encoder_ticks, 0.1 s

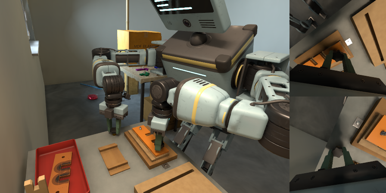R joints 120 36 -99 111 -94 82 -133, 470 -138 27, 1 -1 -100, -46 89 -1, 30. L joints 117 30 -90 118 -93 90 -150, 419 84 62, 1 -1 -100, 85 53 0, 30. Torso joints 355. Base. Camera 800 417 453, -62 -68 -38, -75 66 4
3417,2455,927,3306,976,2981,540,30,3384,2388,1030,3387,987,3069,339,30,355,0,0,2048

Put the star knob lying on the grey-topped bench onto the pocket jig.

3420,2456,928,3308,978,2983,540,20,3385,2388,1030,3387,987,3069,317,50,355,0,0,2048
